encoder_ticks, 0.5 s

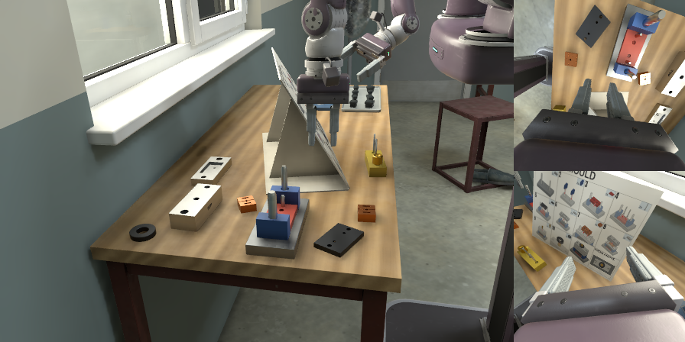R joints 51 35 44 116 -84 -65 143, 348 -224 201, 68 59 -44, 73 -62 30, 94. L joints 10 34 16 122 -35 9 -60, 362 261 164, 0 9 -100, 100 8 0, 31. Torso joints 841. Base. Camera 261 1078 471, 26 -87 -41, -97 -26 -6
2624,2446,2552,3371,1093,1313,3679,94,2161,2437,2231,3433,1645,2149,1363,31,841,0,0,2048

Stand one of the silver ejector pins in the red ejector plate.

2623,2442,2551,3374,1093,1313,3682,94,1910,2234,2527,3384,1503,2159,1792,31,839,0,0,2048
